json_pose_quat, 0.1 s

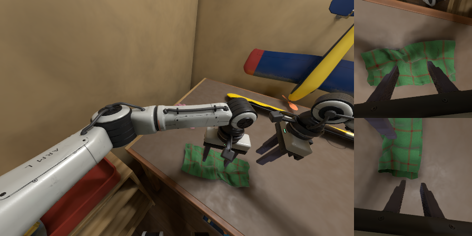R 374 -330 876, 3 14 -99, 91 -41 -3, 37. L 367 -152 855, 0 0 -100, 25 97 1, 72. Base. Head 0 45. Camera 151 0 1312, 71 0 -71, 0 -100 0
{"right": {"position": [0.374, -0.330, 0.876], "rotation": [0.048, -0.839, -0.540, -0.051], "gripper": 0.037}, "left": {"position": [0.367, -0.152, 0.855], "rotation": [0.000, 0.127, 0.992, 0.003], "gripper": 0.072}, "base": [0.000, 0.000, 0.000], "head": [0.002, 0.786]}

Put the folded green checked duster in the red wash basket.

{"left": {"position": [0.367, -0.153, 0.855], "rotation": [0.000, 0.128, 0.992, 0.002]}, "base": [0.000, 0.000, -0.035], "head": [0.005, 0.785]}
